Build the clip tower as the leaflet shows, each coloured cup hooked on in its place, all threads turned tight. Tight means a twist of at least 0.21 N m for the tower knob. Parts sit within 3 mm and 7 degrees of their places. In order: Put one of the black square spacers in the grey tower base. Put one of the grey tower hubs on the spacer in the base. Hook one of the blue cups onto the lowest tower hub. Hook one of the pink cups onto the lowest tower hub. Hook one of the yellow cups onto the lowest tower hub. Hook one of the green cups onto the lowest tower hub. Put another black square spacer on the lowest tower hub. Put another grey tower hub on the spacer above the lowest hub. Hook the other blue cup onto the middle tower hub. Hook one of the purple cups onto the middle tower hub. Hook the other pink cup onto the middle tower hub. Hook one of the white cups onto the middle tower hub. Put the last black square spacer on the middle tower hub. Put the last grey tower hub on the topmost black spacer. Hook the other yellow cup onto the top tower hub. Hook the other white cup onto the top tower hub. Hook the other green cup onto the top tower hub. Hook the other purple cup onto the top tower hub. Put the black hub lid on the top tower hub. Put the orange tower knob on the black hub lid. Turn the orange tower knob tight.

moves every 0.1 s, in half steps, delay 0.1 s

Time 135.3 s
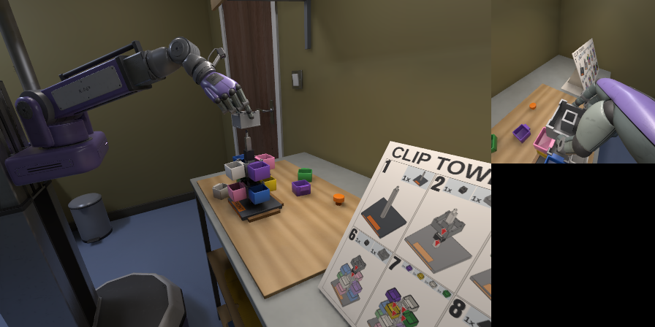C520 R494524415542588521545499411029t515512622i515580623m507532571r492529565l483531557e434487434

R500500498
hold
hold
R498498500
R498500500502502500500
R500506500504506499500
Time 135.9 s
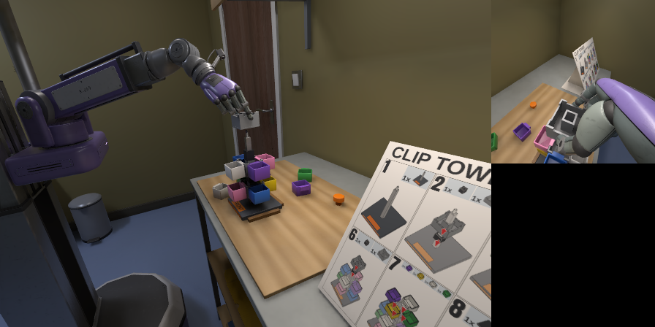C520 R494525415542588521546499411029t515512622i515580623m507532571r492529565l483531557e434487434

R502512498504508499500
R502516498502508500500
R500518500
R498520500
R498522500500502500500
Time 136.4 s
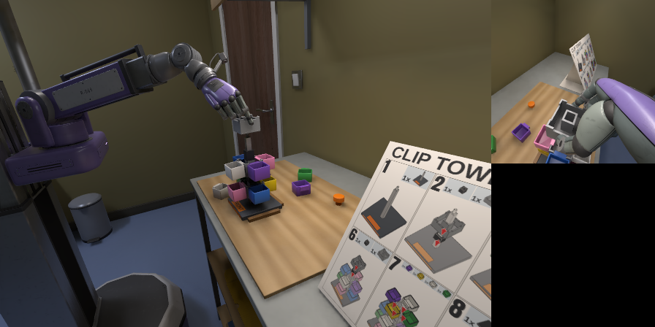C520 R494528415543588521541501409029t515512622i515580623m507532571r492529565l483531557e434489434

R498522500
R500526500
R500530500
R500534500500496500500
R500538500500490500500
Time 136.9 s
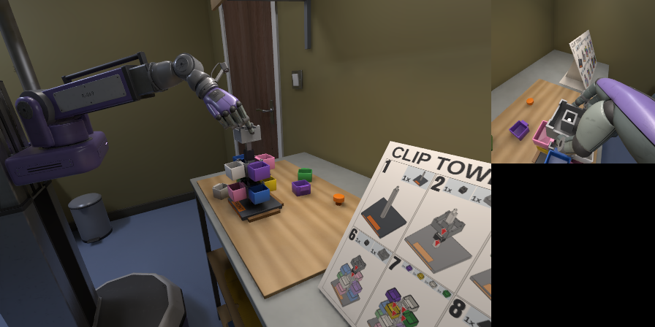C520 R495535415543588520540501409029t515512622i515580623m507532571r492529565l483531557e434494434

R498536498500488500500
R498524498500490500500t500515498m500500499
R498512500500494500500
R500504500
hold
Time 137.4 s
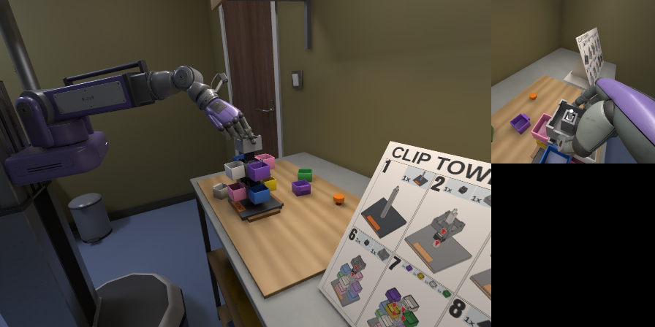C520 R495541415542588523547501412029t515512622i515580623m507533570r492529565l483531557e433500432

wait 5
R500500500
hold
hold
Rt500508499i500492500r500500499l501500500
R498498500t500501500i500501500r500500501l500500501
Rt500499500r499500500l500500501
Rr500500499l500500501
Rt500499500i501500500r500500499l500500499
R500496500t500499500i500501500
R500484500t500495500i500504500m500500501r500500501l500500501
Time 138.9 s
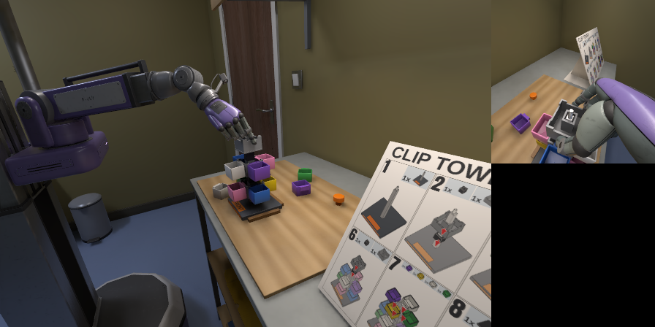C520 R495541415542588523547501412032t515510622i515583623m507532570r492529565l483531557e433500432

R500470500t500494499i500507499m500501508r500500503l500500502
R501458504500498500500m500502509r499502509l500500508
R504456512498498502500t500503500i500499500m500502509l500500508
R511464537495496505500t500505500m500503508r499502508l500502510
R521480566491496509500m500502507r500501503l500502507
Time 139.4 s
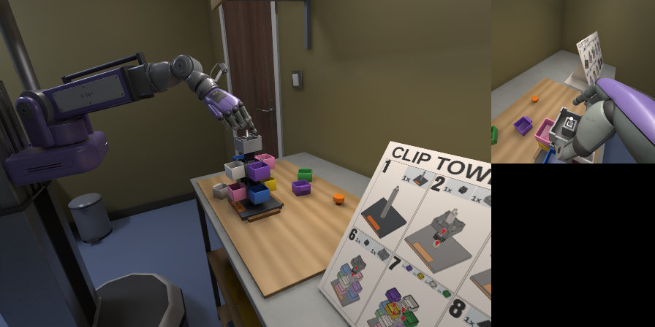C520 R495534416541588523548501412039t515507622i515587623m507534580r491530574l482531564e434495433

R525504591490496514500m500501506r500501503
R521526602486496518500
R507558604485498522500l500500502
R491580596485500524500m500501500
R475600582487504524500
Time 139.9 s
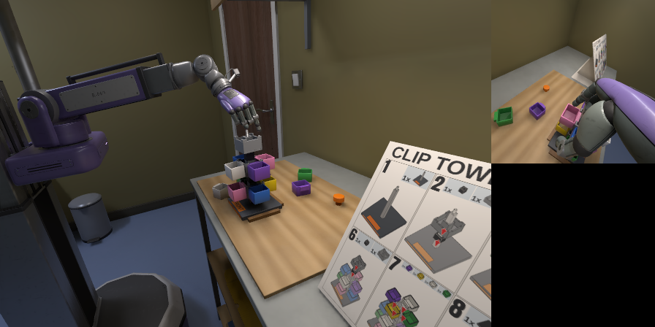C520 R499540438527595514550498413036t515510622i515585623m507536587r491532578l482532570e442495452

R464610574488506526500
R458612562490508526500
R458610557489508524500
R460600548491506521500
R467582539493504519500
